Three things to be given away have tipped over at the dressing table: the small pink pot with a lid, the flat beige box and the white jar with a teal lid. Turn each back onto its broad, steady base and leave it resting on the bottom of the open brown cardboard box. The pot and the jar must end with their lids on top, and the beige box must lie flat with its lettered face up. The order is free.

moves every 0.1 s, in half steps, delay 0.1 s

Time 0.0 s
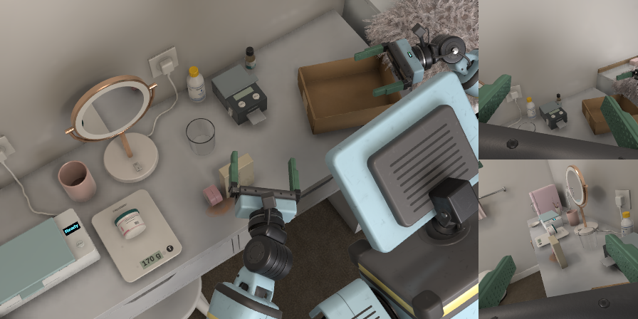C562 R565829481404506471472508596110e676863463 L500786402497506600596528501110e475811281

hold
L496506505498498499500
L489514515495496496500
L478528529492490493500
L469546542487484489500
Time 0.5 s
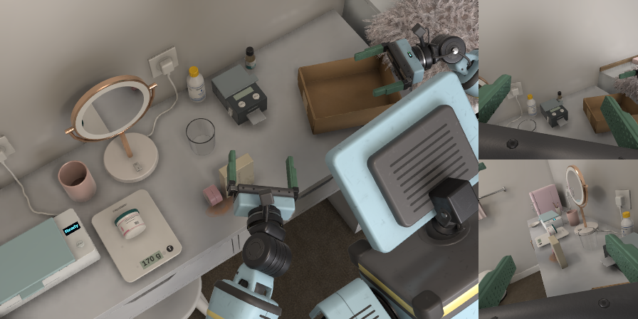C562 R565829481404506471472508596110e676863463 L498788405495509599596526503110e475809282

L467566550484482486500
L467582554482480486500
L472594552480478485500
L481600546480476483500
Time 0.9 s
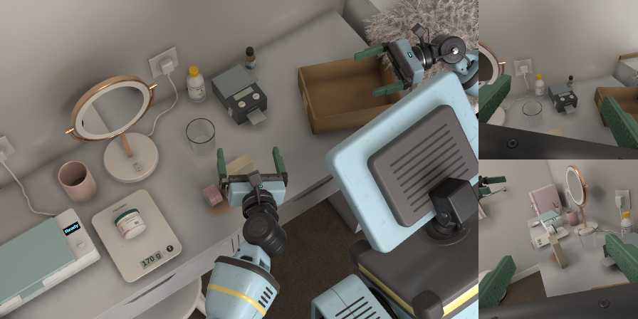C562 R565829481404507471472508596110e676862463 L491804416482523596598517514110e476797289

L489604539480476483500
L496608530480478483500
L499610523480478485500
L503612516480478485500
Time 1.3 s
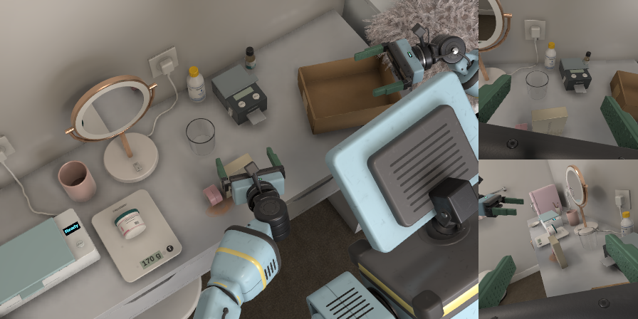C562 R565829481404507471472508596110e676862463 L489828424470540587595508529110e474789306

L504612514480478483500e500490590
L502610513478476482500e503496594
L499602516478478484500e496518589
L496590520482480486500e486542575
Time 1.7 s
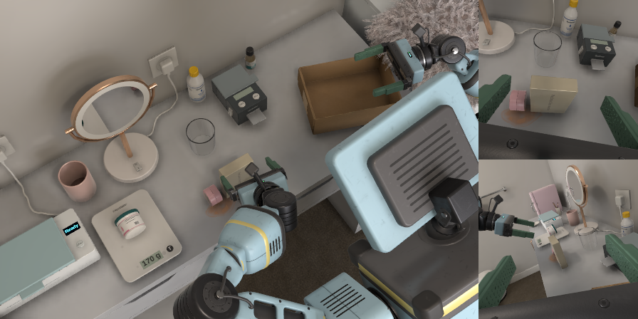C562 R565829481404506471472508596110e676863463 L490852428462557573589502545110e473787327

L494568517487484489500e484548554
L494546511490490492500e489536532
L498524506495494496500
L501508503
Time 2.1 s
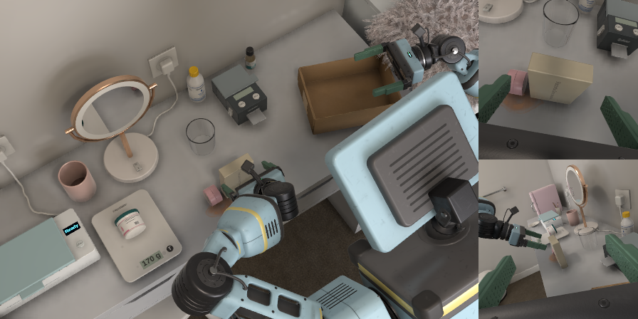C562 R565829481404506471472508596110e676863463 L488866431460567563584500554110e471796339

hold
L498500499
hold
hold
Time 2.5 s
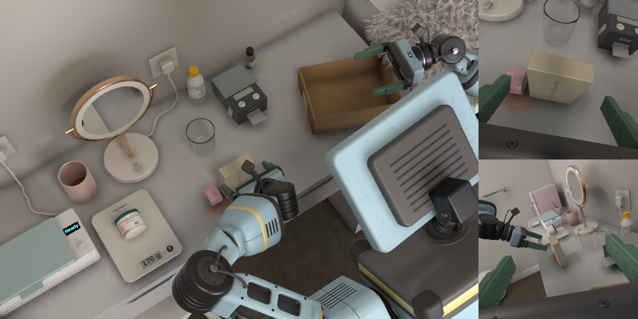C562 R565829481404506471472508596110e676863463 L488867432460567563584500554110e471796341

L496508507
L491520514
L487532521e489538515
L485540527e487546519
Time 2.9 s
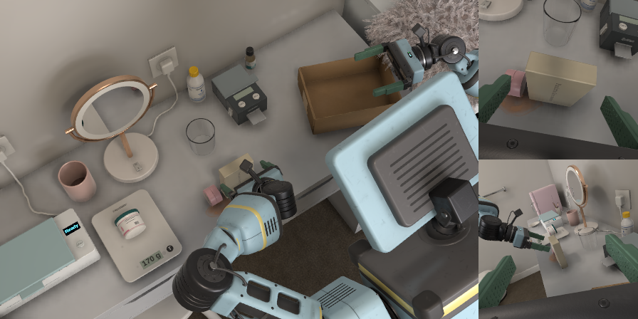C562 R565829481404506471472508596110e676863463 L487869433459567563584500554110e471798342

L483542526e493534521
L484536524e498526520
L488526517e498522514
L494516511e497518508
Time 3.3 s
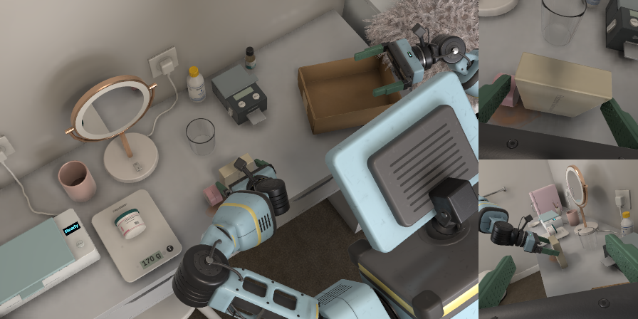C562 R565829481404506471472508596110e676862463 L483878439459567562584500554110e469806346

L498508506e496514501
hold
hold
L500500500500500500460
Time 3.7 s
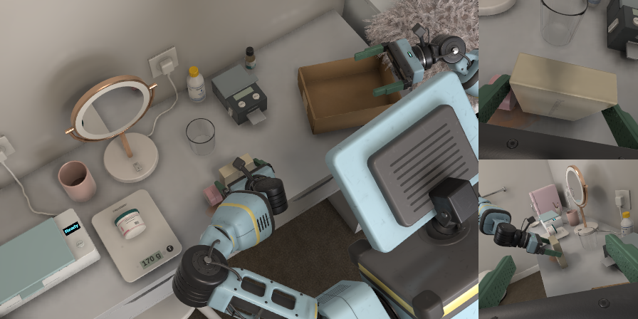C562 R565829481404506471472508596110e676862462 L483880440459567563584500554110e468809347

L500500500500500500460
L500500500500500500460
L500500500500500500460
L500500500500500500490
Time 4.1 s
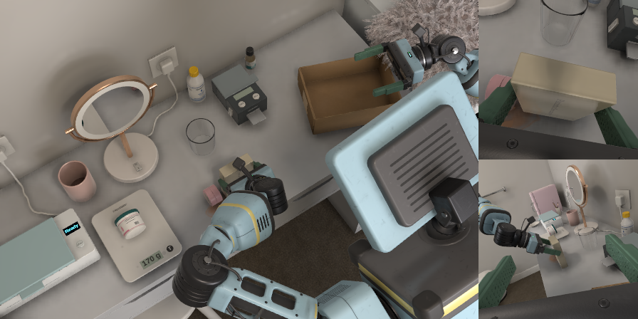C562 R565829481404506471472508596110e676862462 L483880440460567563584500554088e468809347

L500500500500500500490
L500500500500500500490
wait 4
L500490500
L502478501
L506464506
L515456513
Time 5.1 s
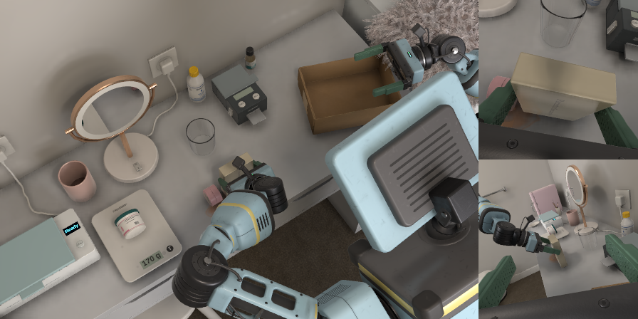C562 R565829481404506471472508596110e676862462 L483877440460567563584500554088e468807347

L527460526e511492523
L539476536e507520536
L540506538e506534544
L533528534e512534548
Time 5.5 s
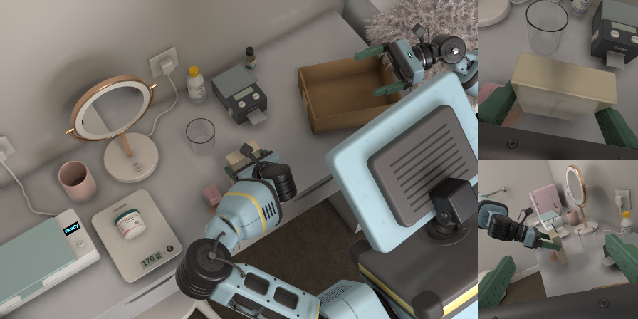C562 R565829481404506471472508596110e676863463 L487870444460567562584500554088e470806351

L523540520
L511540510
L503528503
L500516500500502500500
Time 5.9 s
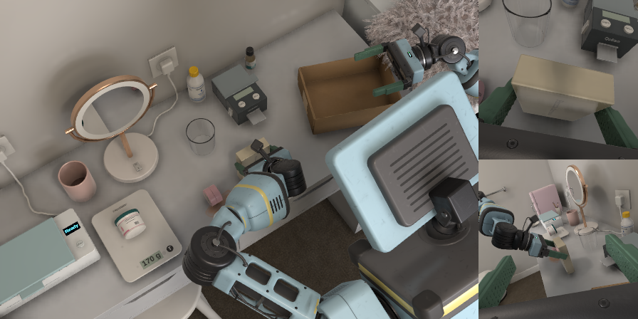C562 R565829481404506471472508596110e676862462 L494877451459567562584500554088e472813359

hold
hold
hold
L500504500
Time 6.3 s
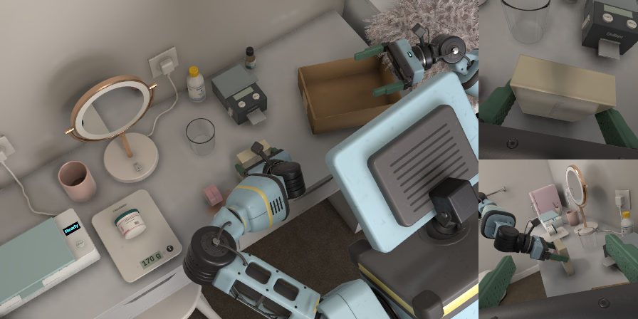C562 R565829481404506471472508596110e676862462 L494879451460567563584500554088e472814360

L500506500
hold
hold
hold
L500504500
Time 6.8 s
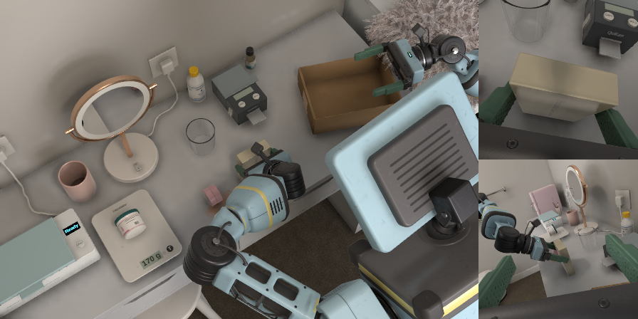C562 R565829481404506471472508596110e676862462 L494880451460567563584500554088e472814360

L500506500
hold
hold
L500504500500500500522
hold
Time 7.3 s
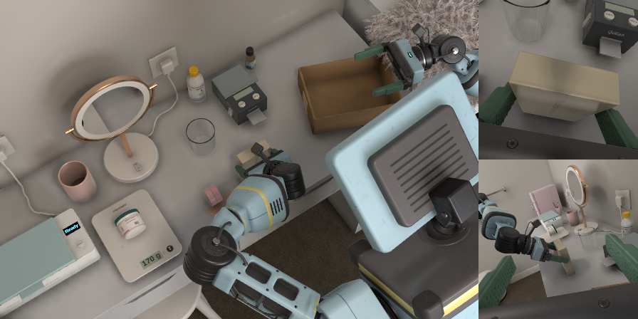C562 R565829481404506471472508596110e676862462 L494881451460567563584500554088e472815360

hold
hold
L501494496
L505484491
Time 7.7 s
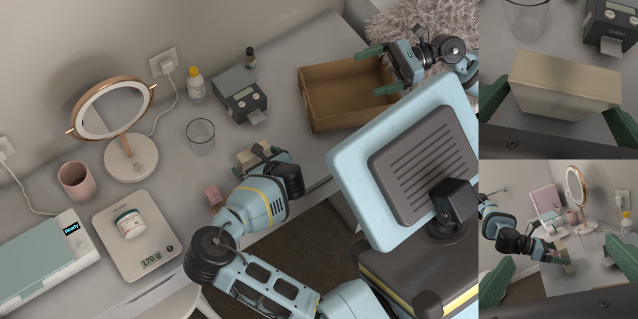C562 R565829481404506471472508596110e676862462 L494881451460567563584500554110e472815360

L513470481
L520456471
L519452468
L514460475
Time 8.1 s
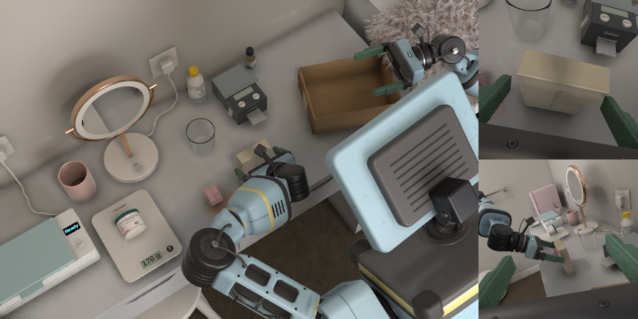C562 R565829481404506471472508596110e676862462 L496876448460567563584500554110e472811357

L509476484
hold
hold
hold
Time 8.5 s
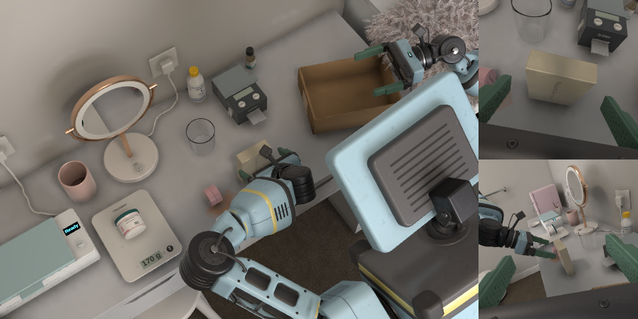C562 R565829481404506471472508596110e676862462 L499869443460567563584500554110e472807355

R494500498501504498500 L492494493500498500500
R487502494499510497500 L482486486500494500500
R478502489499518496500 L466476476500488500500
R473502487500524494500 L450470467500486500500
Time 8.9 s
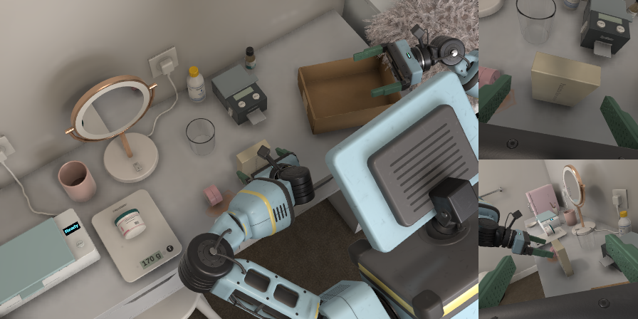C562 R563830481404507475475509596110e676862463 L497868441459567562583500555110e471806353

R468502483501528492500 L439468457500484500500e483496442
R465504480499532491500 L432468450500480500500e483500437
R466504482499530491500e501452515 L432474452500480500500
R470504484500528494500 L435484453500482500500
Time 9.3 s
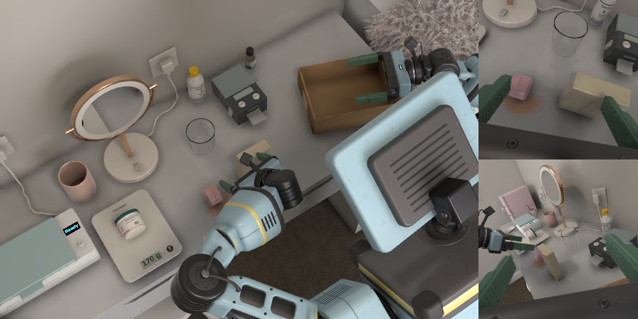C562 R556830477401513495497510599110e679855464 L484861432451567556575500566110e467805340

R470504484500526494500 L435490453499484502500
R465506480499530491500 L425500448499482502500
R460510481499536491500 L416510441500478500500
R457514477501538492500 L415524438500476500500
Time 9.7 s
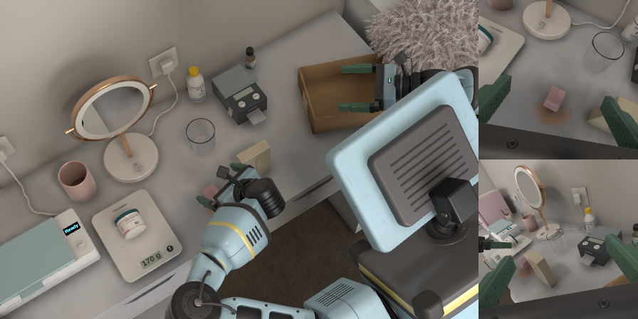C562 R549832473403519516518510598110e672854467 L469858421444566549566500575110e465807327

R456516475501538492500e396522503 L418532441500476500500e493536445
R456520475499538491500e394504503 L430536450500480500500
R456522473499538491500e392500496 L444534458500484500500
R460522474501530492500e404502490 L465522474500488500500
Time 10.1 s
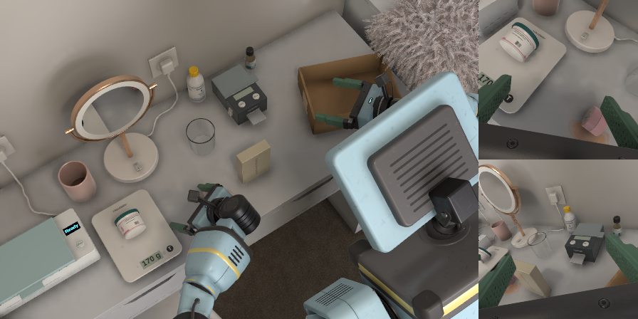C562 R539836467413525542546508589110e650858468 L451865408436567539552500585110e463814315

R465522474500520494500e437458505 L482512486
R470522477499516496500e460410520 L489508490499496502500
R464528475499516496500e449396513 L492506493
R449542464500518494500e423404496 L495504496500498500500
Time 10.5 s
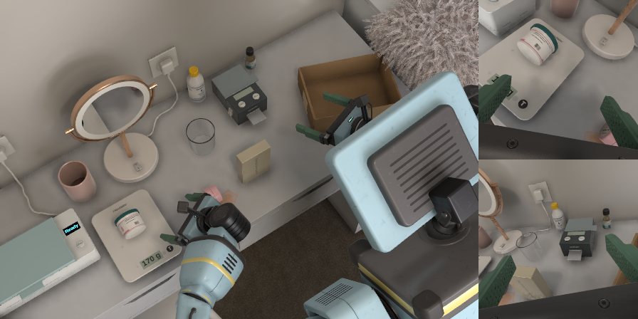C562 R531840461423529557561506579110e634849469 L445868404434566535547500588110e463816311

R439554457500520494500e397428472
R435562453497520495500e394454459
R436566451497518495500e394464446
R438570452500518494500e395468434
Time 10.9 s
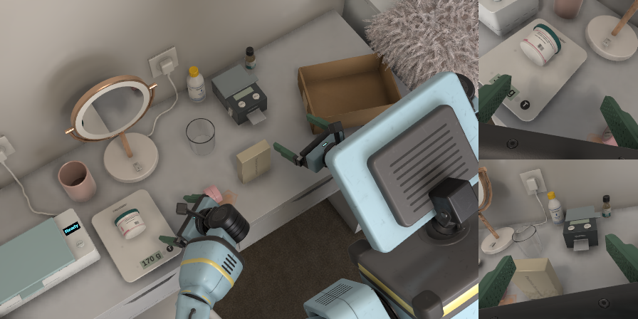C562 R517852453434532568573504569110e613833464 L444869403434566534546500589110e463816311

R443568456500518494500e402476426
R450560460499516496500e420484429
R461548470499514496500e438486438
R475534479499510497500e460498455
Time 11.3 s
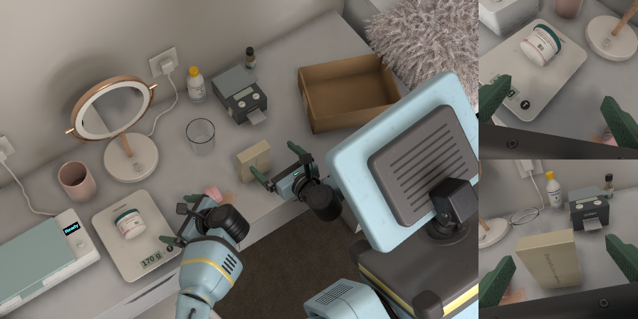C562 R505866443445534576581501558110e592828449 L444869403434566534546500589110e463816311

R485518487e483512480
hold
R498502499499500497500
hold
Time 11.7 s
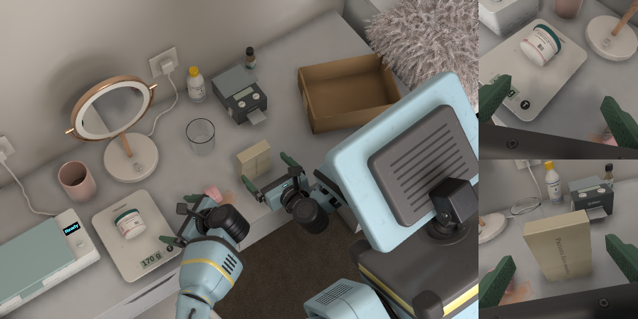C562 R501871440449535579584500554110e586829442 L444869403434566534546500589110e463816311

R500500500500500500500
R498506506
R491516516
R482524528500502500500
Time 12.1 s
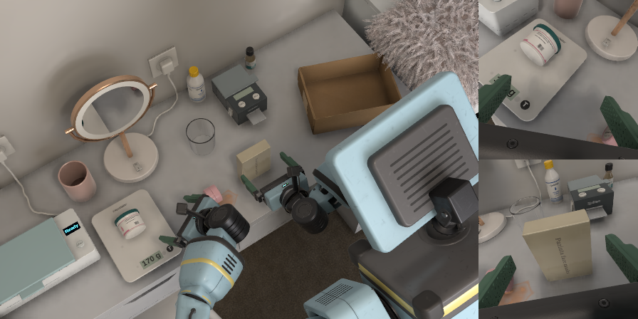C562 R500872440450536579584500554110e586829442 L445869403434566534546500589110e463816311

R477530537
R477530537
R482522530
R490514518
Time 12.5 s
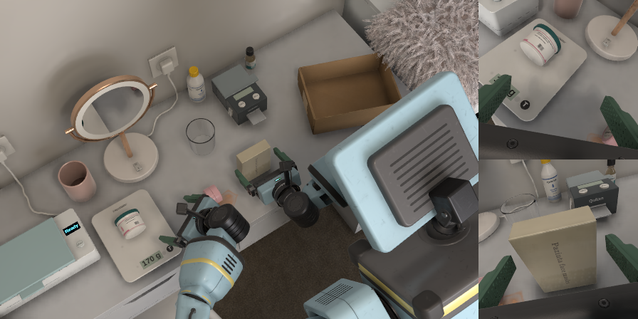C562 R497877447451536579585500553110e586833441 L444869403434566534546500589110e463816311

R496506507
hold
hold
R501498498500500500460
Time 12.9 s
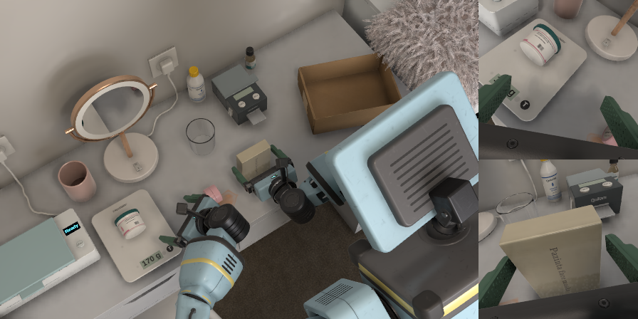C562 R494880450450536579585500553110e586835441 L445869403434566534546500589110e463816311

R500498500500500500460
R500500500500500500460
R500500500500500500460
R500500500500500500490
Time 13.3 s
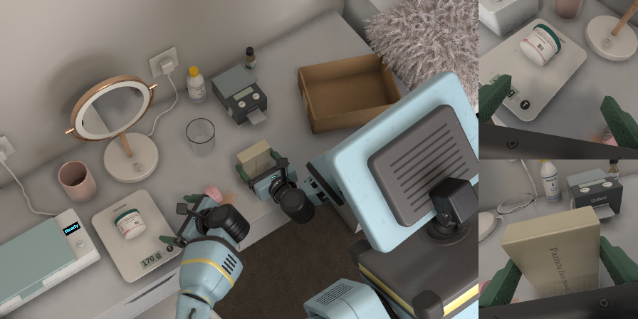C562 R495880450450536579585500553088e586834441 L445869403434566534546500589110e463816311

R500500500500500500490
R500500500500500500490
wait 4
R500492500498498499500
R500478500497498495500
R503460503495494490500
R508444507493490483500
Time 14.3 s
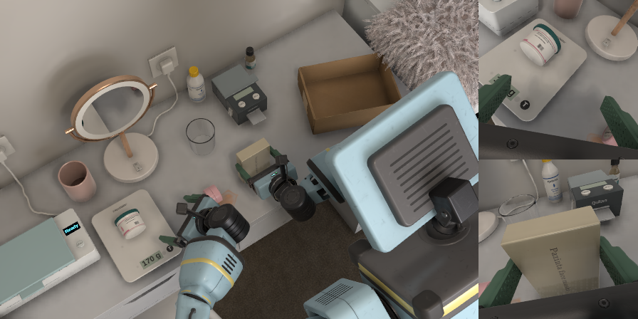C562 R495876450450539578584498555088e586833442 L444869403434566534546500589110e463816311

R520434517491486476500
R530430529489482471500
R543428542487482470500e561430550
R553430549487482470500
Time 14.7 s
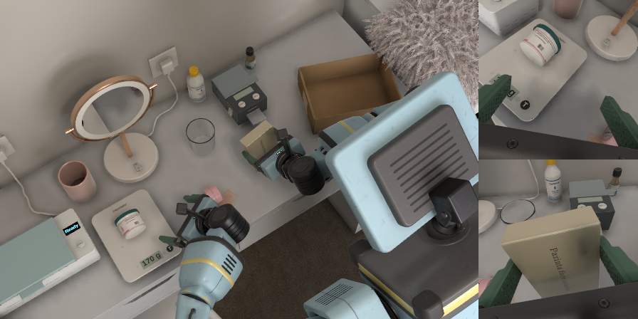C562 R500862455450554568575488565088e594821450 L444869403434566534546500589110e463816311

R557438550487482470500
R556446552487482468500
R553460549487482468500
R551470549487482470500
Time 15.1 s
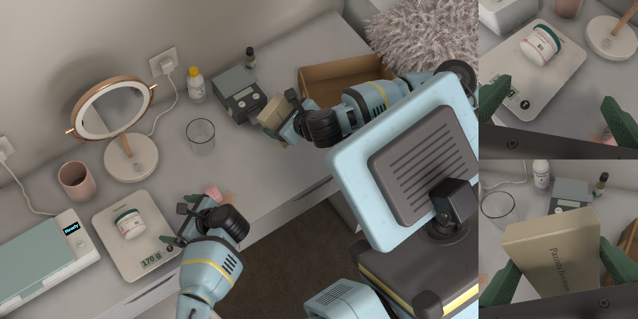C562 R512849466456571555561479576088e608809459 L445869403434566534546500589110e463816311

R552478547487480470500
R554482547487480468500
R555488545487482468500
R555496545487482468500
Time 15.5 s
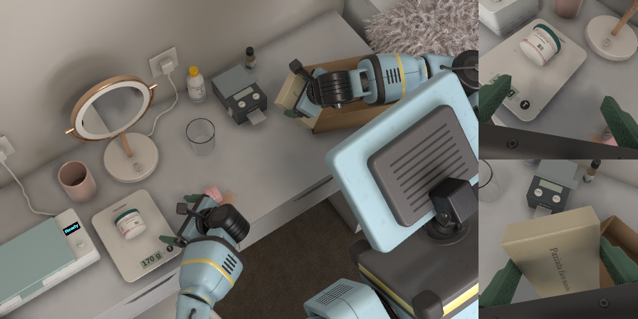C562 R524844476467585541543475587088e618806463 L445869403434566534546500589110e463816311

R554506547487482468500
R553514545487482468500
R555520545487482468500
R555522545487480470500
